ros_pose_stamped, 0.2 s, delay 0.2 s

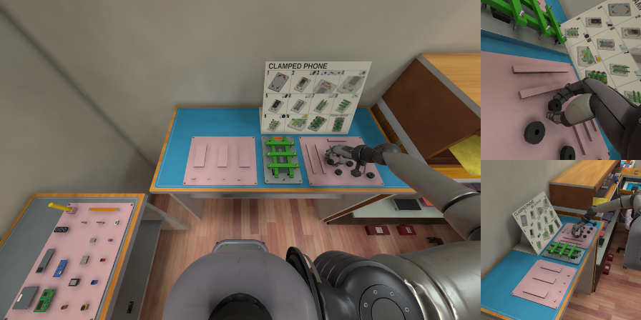R 465 -387 14, 0 0 -100, 87 50 0, 22, tips 13 21 105, 20 56 106, 5 55 106, -8 34 55. Base. Head 0 59. Camera 118 -2 602, 52 0 -86, 0 -100 0
pose: {position: {x: 0.4653, y: -0.3874, z: 0.0137}, orientation: {x: 0.499, y: 0.866, z: 0.000, w: 0.000}}
gripper: {position: 0.0216}
thumb: {thumb_x: 0.0125, thumb_y: 0.0213, thumb_z: 0.1051}
index: {index_x: 0.0199, index_y: 0.0557, index_z: 0.1060}
middle: {middle_x: 0.0054, middle_y: 0.0555, middle_z: 0.1056}
ring: {ring_x: -0.0082, ring_y: 0.0336, ring_z: 0.0553}
base: {forward: 0.0000, left: 0.0000, turn_left: 0.000}
head: {pan: 0.002, tilt: 1.029}

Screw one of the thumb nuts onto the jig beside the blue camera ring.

pose: {position: {x: 0.4653, y: -0.3875, z: 0.0283}, orientation: {x: 0.499, y: 0.867, z: 0.000, w: 0.000}}
gripper: {position: 0.0040}
thumb: {thumb_x: 0.0135, thumb_y: 0.0355, thumb_z: 0.1013}
index: {index_x: 0.0190, index_y: 0.0475, index_z: 0.1037}
middle: {middle_x: 0.0055, middle_y: 0.0517, middle_z: 0.1033}
ring: {ring_x: -0.0082, ring_y: 0.0336, ring_z: 0.0523}
base: {forward: -0.0002, left: 0.0002, turn_left: 0.000}
